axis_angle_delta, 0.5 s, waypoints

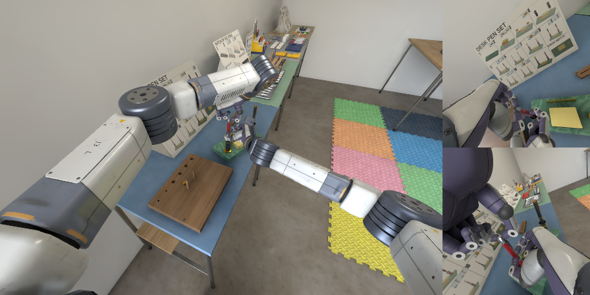R 682 106 896, 29 85 -44, 95 -32 0, 2, tips 17 33 107, 19 55 109, 6 45 63, -10 43 56, -22 42 51. L 677 105 955, 0 -2 -100, -15 -99 2, 4, tips 17 -30 107, 19 -55 109, 6 -43 74, -10 -40 66, -22 -40 59. Head 12 44. Camera 131 16 1348, 71 15 -69, 20 -98 0

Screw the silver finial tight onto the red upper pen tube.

right position: 0.1 0.1 -0.1; rotation: -0.11 -0.80 -0.59 0.7; gripper: 0.0; thumb: 0.0 1.0 -0.7; index: 0.4 -1.8 -1.4; middle: 0.0 -0.1 0.0; ring: 0.0 0.0 0.0; little: 0.0 0.0 0.0
left position: 0.4 0.3 0.0; rotation: -0.01 -0.02 -1.00 58.2; gripper: 0.1; thumb: 0.1 -1.1 -0.5; index: 0.3 0.9 -0.7; middle: 0.0 0.0 -0.5; ring: 0.0 0.0 -0.5; little: 0.1 0.0 -0.3
